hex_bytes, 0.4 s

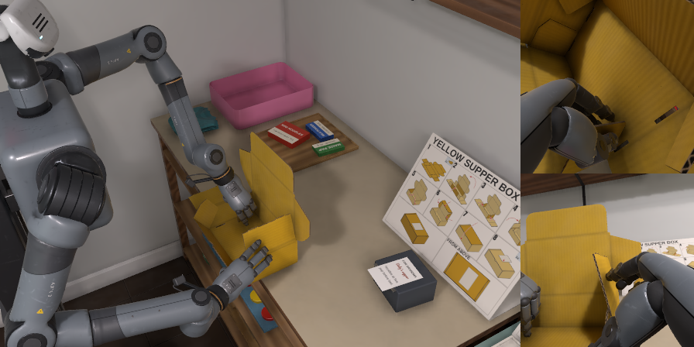R -104 1028 977, 16 48 86, 79 -58 18, 96, tips 17 -11 122, 29 106 123, 6 106 125, -18 106 121. L -123 1088 1235, 12 89 44, -59 -29 75, 9, tips 19 -45 120, 27 -83 129, 6 -56 126, -13 -50 120. Base. Camera 1123, -4 61 79, 100 6 0

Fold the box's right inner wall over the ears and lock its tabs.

80C8458047F380780F2918007DD7FD7F575080B80078D8007FF7898018037F5808800800800FFF800800800800800800800800800800800800800800800
